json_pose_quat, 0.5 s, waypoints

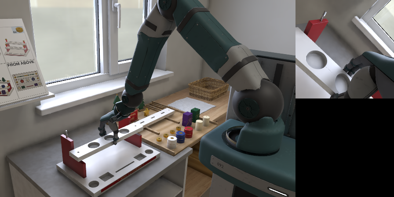R 76 -537 916, -2 -1 -100, 2 -100 1, 52, tips 16 13 124, 21 80 126, 5 80 125. Base. Camera 672 187 1439, -70 -62 -35, -67 74 3
{"arm": {"position": [0.076, -0.537, 0.916], "rotation": [0.003, 1.000, 0.012, -0.008], "gripper": 0.052, "thumb": [0.016, 0.013, 0.124], "index": [0.021, 0.080, 0.126], "middle": [0.005, 0.080, 0.125]}, "base": [0.000, 0.000, 0.000]}

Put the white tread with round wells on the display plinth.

{"arm": {"position": [0.076, -0.537, 0.901], "rotation": [0.003, 1.000, 0.007, -0.004], "gripper": 0.038, "thumb": [0.017, 0.037, 0.120], "index": [0.021, 0.065, 0.123], "middle": [0.004, 0.071, 0.123]}}
